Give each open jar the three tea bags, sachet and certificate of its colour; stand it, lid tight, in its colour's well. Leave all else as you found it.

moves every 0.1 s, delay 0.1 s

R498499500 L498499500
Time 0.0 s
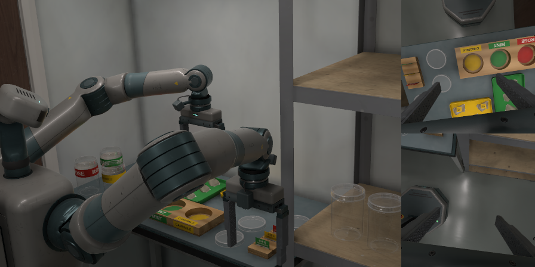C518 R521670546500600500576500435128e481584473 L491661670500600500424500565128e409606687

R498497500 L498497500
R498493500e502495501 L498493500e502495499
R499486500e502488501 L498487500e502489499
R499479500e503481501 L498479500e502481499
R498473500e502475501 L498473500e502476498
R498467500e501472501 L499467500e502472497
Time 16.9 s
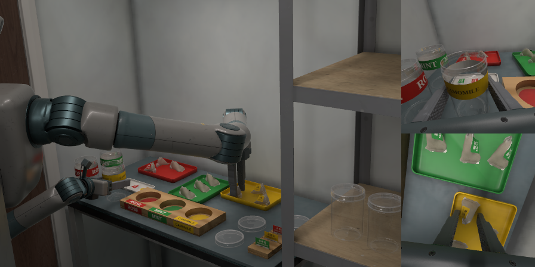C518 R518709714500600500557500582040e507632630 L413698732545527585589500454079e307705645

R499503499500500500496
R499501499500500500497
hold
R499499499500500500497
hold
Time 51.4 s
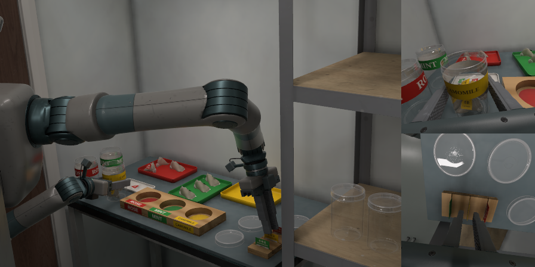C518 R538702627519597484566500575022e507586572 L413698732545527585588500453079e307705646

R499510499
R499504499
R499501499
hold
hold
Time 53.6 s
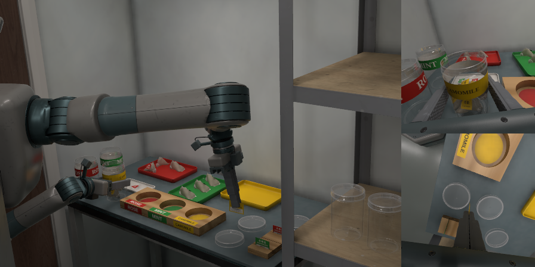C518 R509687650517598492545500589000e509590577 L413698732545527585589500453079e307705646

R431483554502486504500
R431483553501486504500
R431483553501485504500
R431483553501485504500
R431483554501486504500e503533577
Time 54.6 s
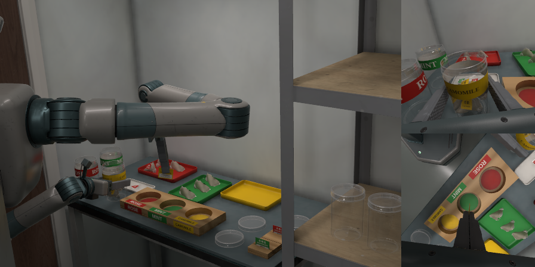C518 R452673696507600499505500600000e509614635 L413698732545527585588500453079e307705646

R430483553500486504500
R429484553500486504500e460506583
R430484552500486504500e457495578
R431487552500486503500e456491572
R435492549501486503500
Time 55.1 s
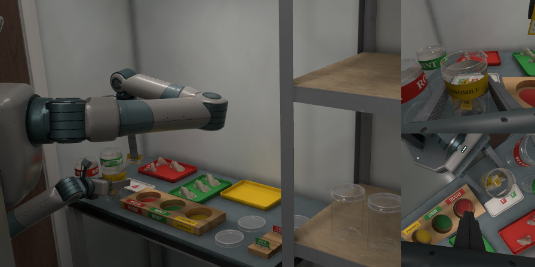C518 R424667717503600499485501599000e493616668 L413698732545527585589500454079e307704645

R445504541501488503500
R458518531501491502500
R473532519
R485541510
R493541503500499501500
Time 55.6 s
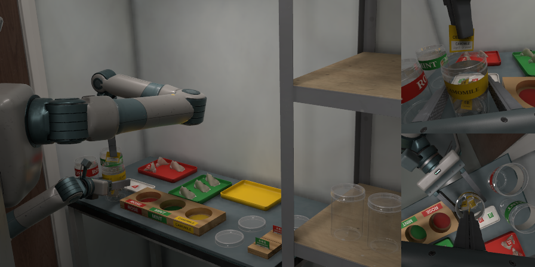C518 R411677727501600500476501597000e481620682 L413698732545527585589500453079e307705645

R497534501
R498522499
R499511499
R499504499501500500500
hold
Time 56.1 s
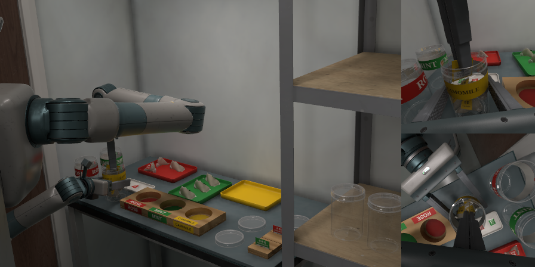C518 R410685727500600500475500597000e480625681 L413698732545527585589500453079e307705645

hold
hold
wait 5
R499499499500500500516
hold
hold
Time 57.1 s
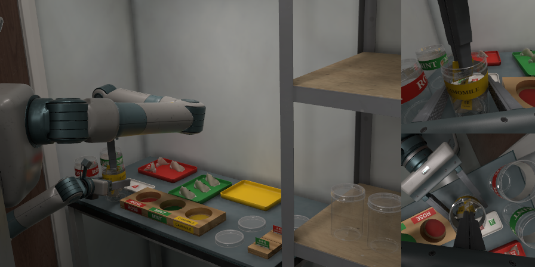C518 R410685727500600500475500597016e481625681 L413698732545527585589500453079e307705645

hold
R500493498
R502481496
R510471490500497500500
R521467479500494500500
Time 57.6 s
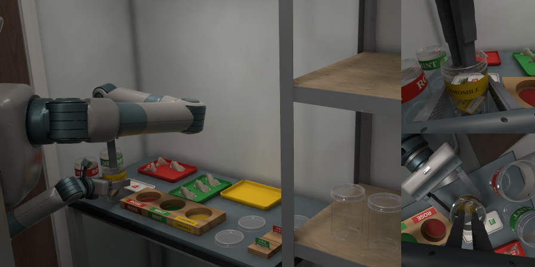C518 R411682727500600500475500597016e482623680 L413698732545527585589500453079e307705645

R535473466500490500500
R547483454500486500500
R554494446500484500540
R558503442500483500540
R559508441499483499540e543487421
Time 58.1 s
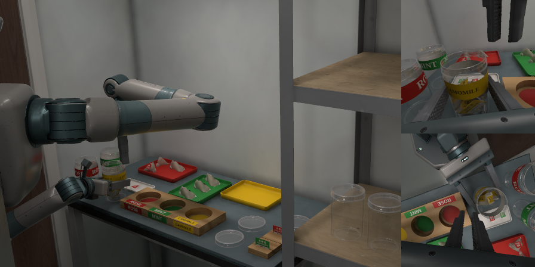C518 R427675712499600501460499592046e498618660 L413698732545527585589500453079e307705646

R559513441499483499540
R559516442499483499533
R559518442499482500500
R559519442500482500500
R559519442500482500500
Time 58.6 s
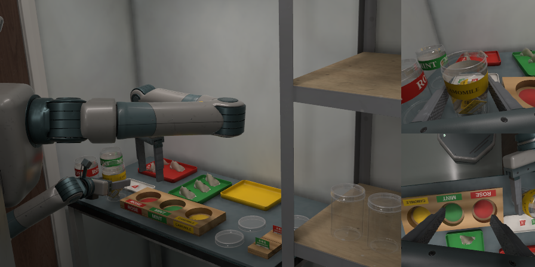C518 R452681690500600500439500579103e512612625 L413698732545527585589500453079e307704645

R558519442500483499500
R558519443500483499500
R559519443500483499500
R559519443500482500500
R560519442500482500500e486465433
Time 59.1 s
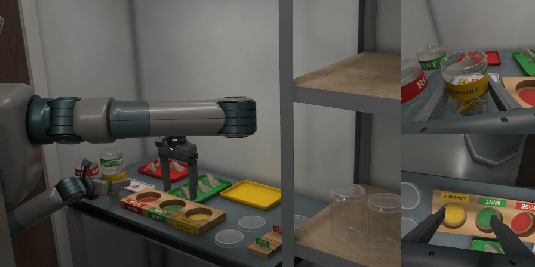C518 R476689667500600500422500562103e513598591 L413698732545527585589500453079e307704646

R560519442500482499500e484468441
R558518444500483499500e483474449
R555517447500484499500e484476459
R547515454500486499500
R536511464500489499500
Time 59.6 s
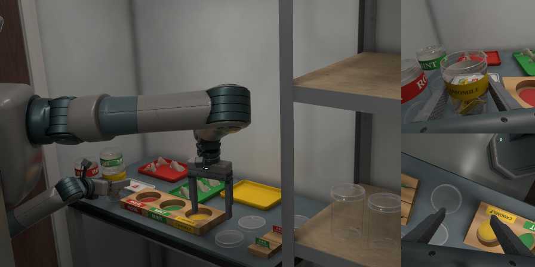C518 R502698644499600500409499541103e507587571 L413698732545527585589500453079e307705646

R524507475500493499500
hold
hold
hold
hold
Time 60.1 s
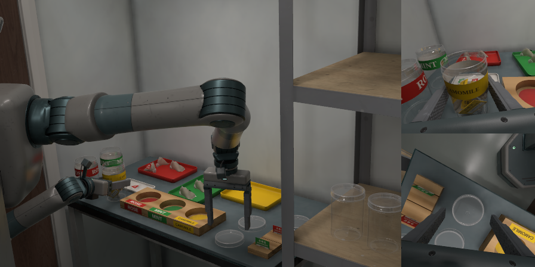C518 R508700638500600500406500535103e505584568 L413698732545527585588500453079e307705646

R499499499
hold
R499505499
R499516500
R498524500
R498528500
R498524499
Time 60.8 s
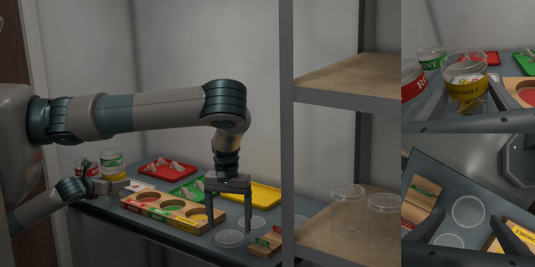C518 R508705638500600500406500535103e507586571 L413698732545527585589500453079e307705646

R499515499
R499507499500499500500
R499503500
R498501500500500500462
R499501499
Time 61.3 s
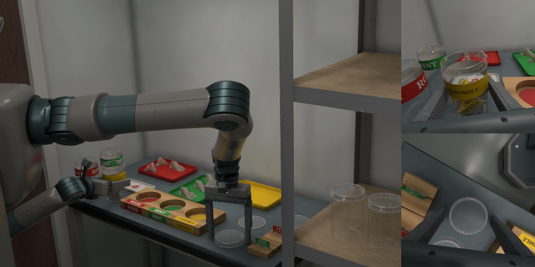C518 R508711638500600500406500534088e508588574 L413698732545527585589500453079e307705646

R499501499
hold
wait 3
R498489499
R497476501500499500500e495495488
R490463508500497500500
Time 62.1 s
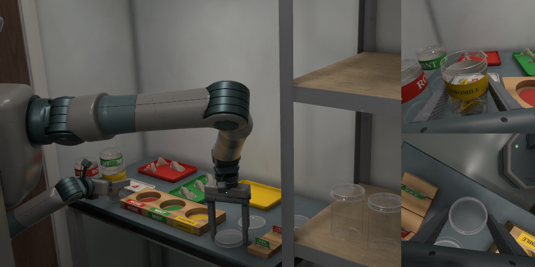C518 R508708638500600500406500535088e507587572 L413698732545527585588500453079e307705646

R480457517500494500500
R465461530500490500500
R454469541500487500500
R446476549500485500500
R442479552500484500500
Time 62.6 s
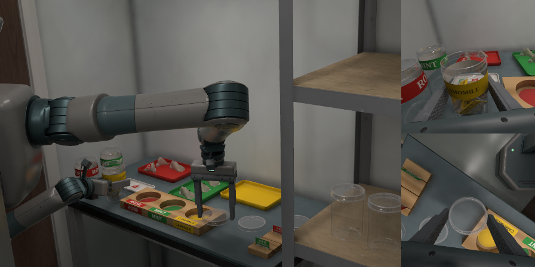C518 R492694653500600500402500520088e508589576 L413698732545527585589500453079e307705646

R440480554500483500500
R440480554500483500500
R440480554500483500500
R440480554500483500500
R440481554500483500500e501537583
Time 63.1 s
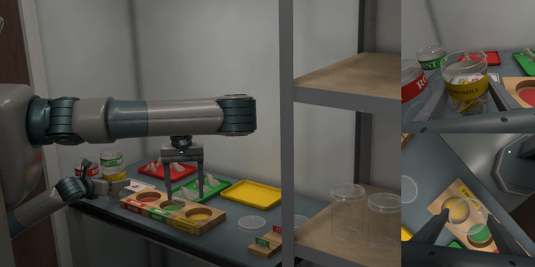C518 R471687672500600499400500498088e514604601 L413698732545527585589500453079e307705646

R440480554500482500500e495532587
R440480554500483500500e489526589
R440480554500483500500
R439480554501483500500
R439481554501483500500
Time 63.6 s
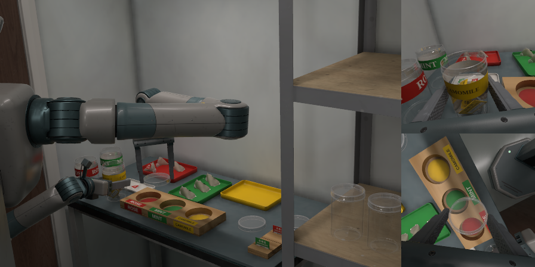C518 R447680694500600499403500475088e509615637 L413698732545527585589500453079e307705646

R439482554501482500500
R439485554500482500500
R440487554500483500500
R441491552500484500500
R448495546501486500500
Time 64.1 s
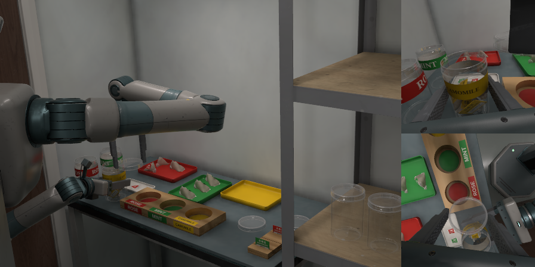C518 R423674716500600499412500452088e492619670 L413698732545527585589500453079e307705645

R457499538501488500500
R469504527501491501500
R478508518501494501500
R487508510
hold
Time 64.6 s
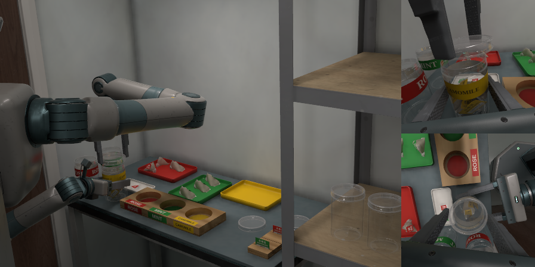C518 R411676727500600499419500442088e481621682 L413698732545527585589500454079e307705645

hold
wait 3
R499500499
R499502499
R499504499
R499505499
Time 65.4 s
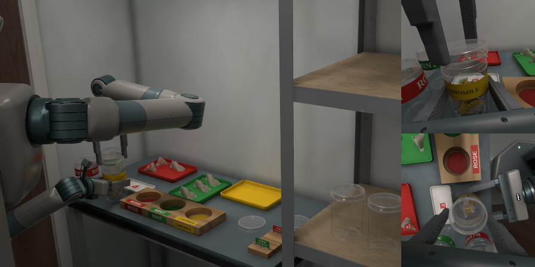C518 R410677728500600500419500442088e480622682 L413698732545527585589500453079e307705645

R498505499
R498505499
R498505499
R499506499
R499506499
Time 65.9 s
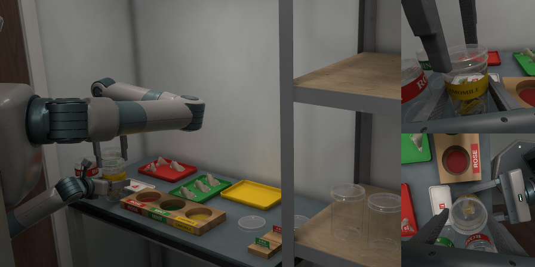C518 R410680728500600500419500442088e480623682 L413698732545527585589500453079e307705645

R499506499
R498504500
R499499499500500500500 L499499499500500500500
hold
hold
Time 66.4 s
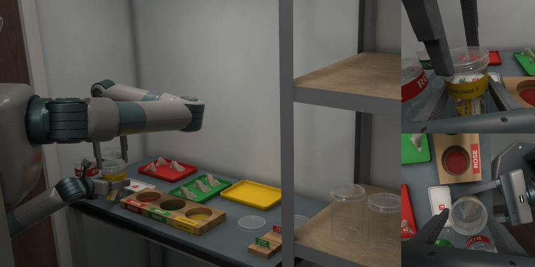C518 R410681727501600499419500442088e480624682 L413698733544527585589500454079e307705645

hold
hold
hold
R498499499501501500500
R498500500501511500500
R498502500501525500500
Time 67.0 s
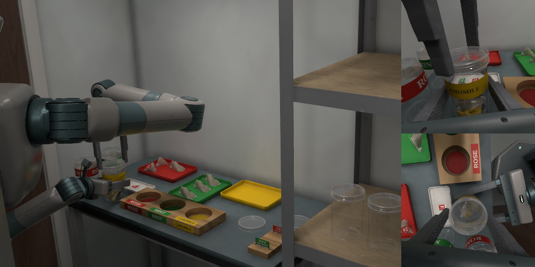C518 R410681727501600499418500442088e480624682 L413698733544527585589500454079e307705645

R498503500501538500500
R498504500501546501500
R499504500501551501500
R499504500501553500500
R499504500501553500500
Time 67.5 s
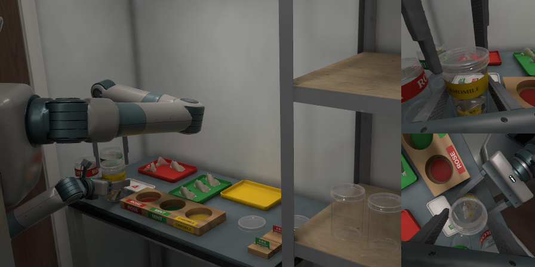C518 R410681727500600499400500500088e479626682 L413698733544527585589500454079e307705645

R499503500501553500500
R499503500501554500500
R499503500501554500500
R499503500501554500500
R499503500501554500500
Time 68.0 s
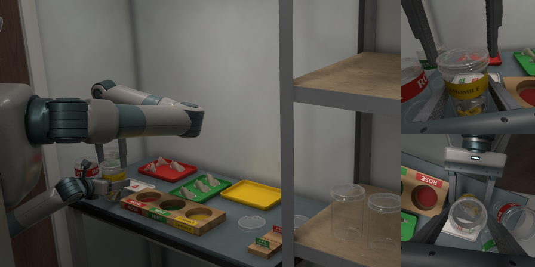C518 R410681727500600499426500567088e479629681 L413698733544527585589500454079e307705645

R499503500500553500500
R499503500500553500500
R499503500500554500500
R499503500500554500500
R499503500500554500500
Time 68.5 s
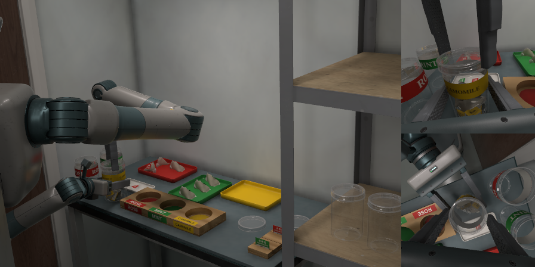C518 R410681727499600500482500598088e478632681 L413698733544527585589500454079e307705645

R499504499500554500500
R498504499500554499500
R499503499500553499500
R499503500500553500500
R499503500500553500500
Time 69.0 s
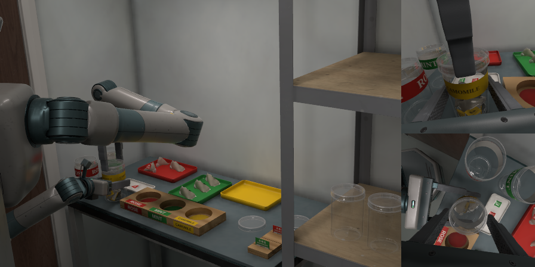C518 R410681727499600500552500585088e477636680 L413698733545527585589499454079e307705645

R499504500500554500500
R499504500500554500500
R499503499500554500500
R499503499500554500500
R499504499500554500500
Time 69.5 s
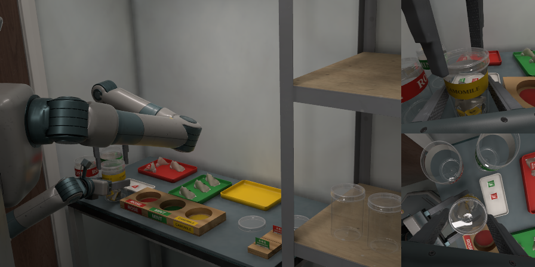C518 R410681727500600500596500528088e475640680 L413698733545527585589500454079e307705645

R499503500500553500500
R499503500500553500500
R499504500500553500500
R499503499500554500500
R499503499500554500500
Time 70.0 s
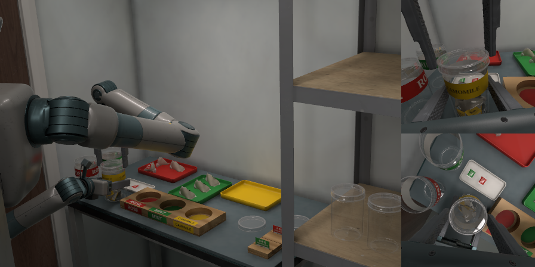C518 R410682727500600500590500457088e472645680 L413698733545527585589499454079e307705645

R499503499500551500500
R499503499500548500500
R499503499500543500500
R499503499500538500500
R498503500500533500500
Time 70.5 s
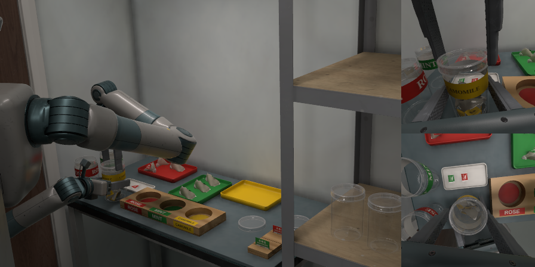C518 R410682727501600500547500412088e470648679 L413698732549527583586499449079e304705647

R497503500500529501500
R497503500501522501500
hold
R496503501
hold
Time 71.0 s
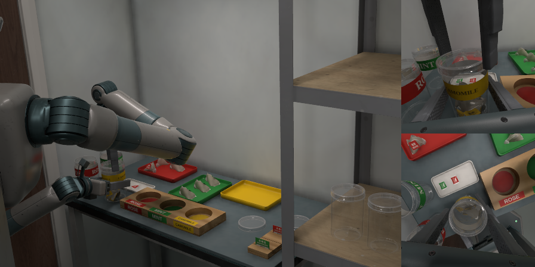C518 R410682727501600499528499404086e470649679 L413698732549527583586499449080e304705648

hold
hold
R497501502501503501500e505492500 L497500500500496500527
R497500502501500501500e507488501 L498500500500498500500
R497499501e507489500 L498500500500499500500
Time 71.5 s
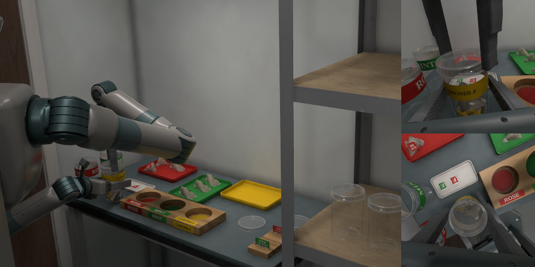C518 R410682727501600499526499403086e471647680 L413699732549528583586499450106e304705648

R498499500 L498499498
R498499499501498500500 L492497489500499500500
L485496477500498500500
L477494462500497500500
R499497499 L471492453501496500500
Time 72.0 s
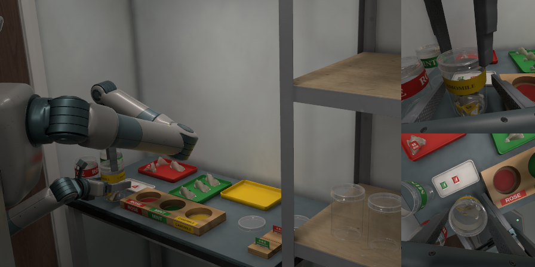C518 R410682727501600500528500404086e472645680 L410698727548528583587499451106e302706643

R499486499e506484504 L465492455501494500500
R500475499e512468507 L458492465501492500500
R504468496e517458506 L449493485501487500500
R509469491e522457499 L442495505500484500500
R522477481e534456484 L441497523500482500500
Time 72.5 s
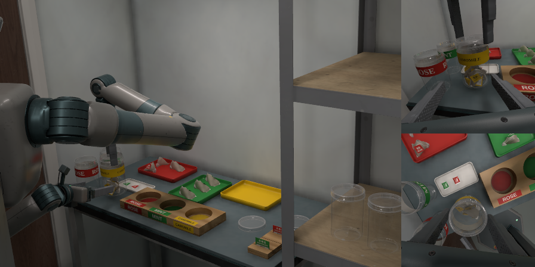C518 R411674727501600500528500404086e476634681 L393695715537527589593499462106e294709628

R535487471e545454468 L446499533500483500500
R547494463e554453452 L462501535501487500500
R553497457e553462442 L478501531501491500500
R555498455 L490501521
R555499454
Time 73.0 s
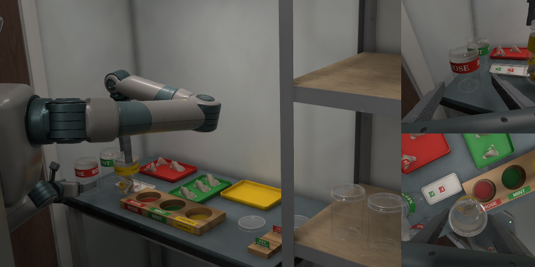C518 R431671712500600501528501404086e496618664 L379696728521527594598500478106e293709630

R556499454
R556499454
R556498454
R556498454
R556499454
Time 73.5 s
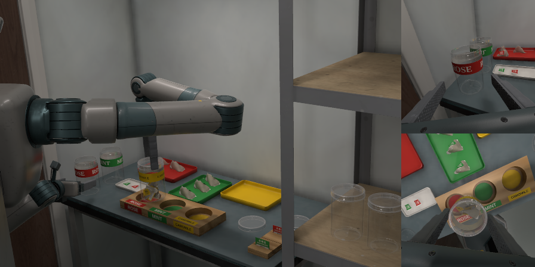C518 R452671696500600500528500404086e510612634 L378696728521527594598499479106e293709630

R557498455
R556498455
R555498455
R551499459
R544499464
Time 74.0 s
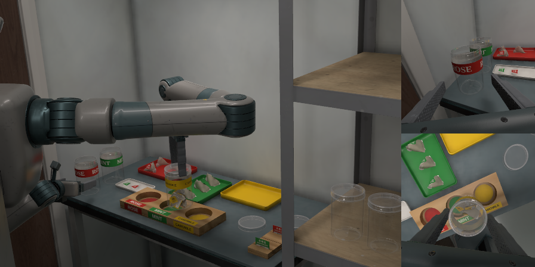C518 R475671679500600500528500404086e514603603 L378696728521527594598500479106e293709630

R533502473
R521505482
R511505490
hold
hold
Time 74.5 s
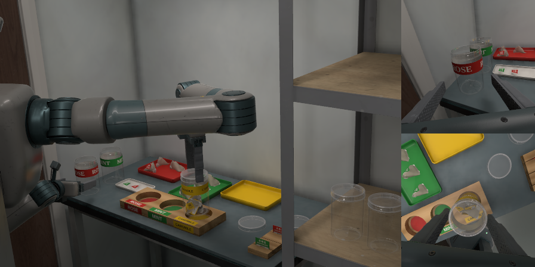C518 R485673672500600500528500404086e513598592 L378696729521527594598500479106e293709630

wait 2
R499499499
R500500498
R502502497
R502503497
R501505498
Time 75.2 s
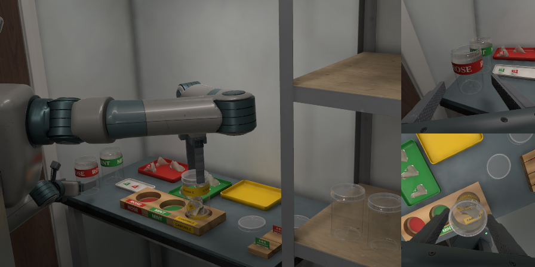C518 R485673671500600500528500404086e513597591 L378696728521527594598500479106e293709630

R500506499
R499506499
R498506499
R498506499
R498506499
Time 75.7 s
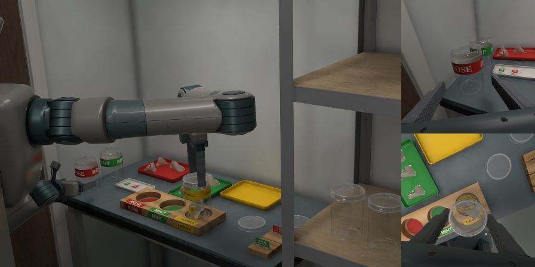C518 R486676671500600500528500404086e513598591 L378696728521527594598500479106e293709630

R499506499
R499506499
R499506499
R499505499
R499505499
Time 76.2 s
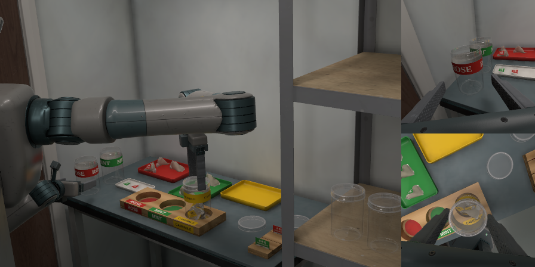C518 R486679671500600500528500404086e513598592 L378696728521527594598500479106e293709630

R499505499
hold
R499499499
hold
hold
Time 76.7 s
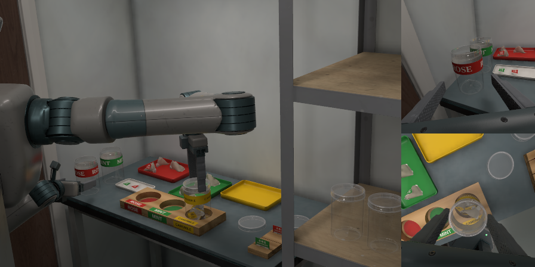C518 R486680671500600500528500404086e513598592 L378696728521527594598499479106e293709630

hold
hold
hold
R499499499500500500513 L501500508
L504501518
L507503529
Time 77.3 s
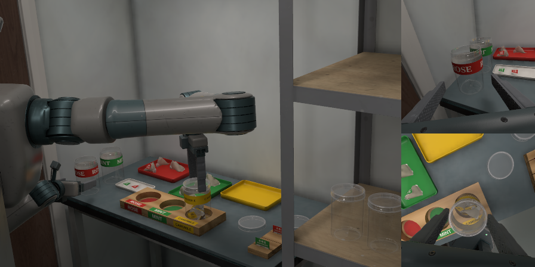C518 R486680671500600500528500404099e513598592 L379696731521527594598500479106e294709632

R499496500 L508504535
R498485500 L509504538
R498472502 L509503537
R496461511501502500500 L508502532
R493457525501504500460 L506502526
